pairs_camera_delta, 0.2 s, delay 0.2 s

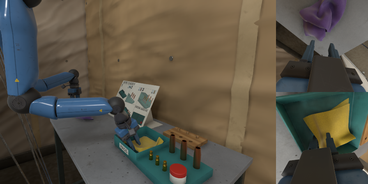R -14 245 716, 34 85 40, 74 -51 43, 26. L -471 90 1159, 0 98 18, -27 17 -95, 44. Base. Camera 399, 0 -98 -18

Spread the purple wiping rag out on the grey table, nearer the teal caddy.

R: position x=-17 y=-43 z=-19 rotation rx=-0.1 ry=-0.1 rz=+0.0
